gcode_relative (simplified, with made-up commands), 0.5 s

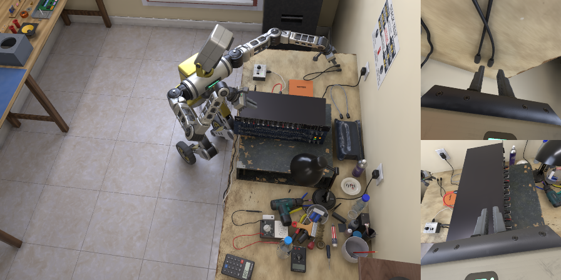R 455 -11 1124, 46 58 -67, 78 -62 0, 12. L 376 775 817, 27 47 -84, -86 50 0, 29. Base. Camera 1209 -792 2587, -43 29 -85, 63 77 -6

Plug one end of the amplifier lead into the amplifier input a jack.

T2 G91 G1 X6.1 Y9.5 Z-15.9
M100 (base) 0.4 0.0 0.0
